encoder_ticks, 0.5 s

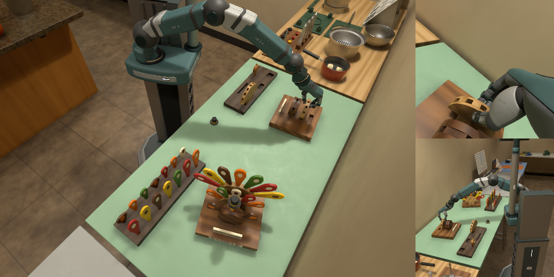R joints -87 58 63 21 15, 80 754 123, -15 5 -99, 26 96 0, 13, tips 15 31 124, 21 59 126, 4 60 125. Torso joints 728. Base. Camera 979 495 920, -59 -14 -80, -24 97 1
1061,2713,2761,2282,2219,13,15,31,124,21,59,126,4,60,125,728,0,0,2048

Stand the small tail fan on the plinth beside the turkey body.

1061,2725,2761,2270,2219,0,17,52,118,20,47,122,4,54,123,728,0,0,2048
